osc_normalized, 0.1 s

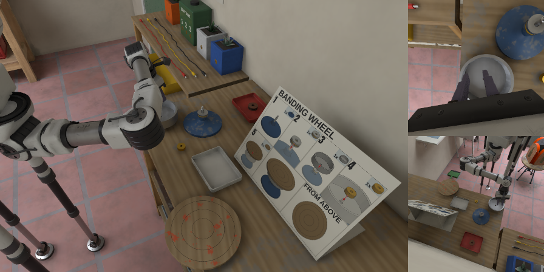R 609 319 98, 25 17 -95, 58 -81 1, 31. Base. Camera 680 -591 766, 8 70 -71, 99 -12 0

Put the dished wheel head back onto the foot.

[-0.085, 0.042, -0.020, -0.003, -0.004, 0.018, 0.45, 0.000, 0.000, 0.000]
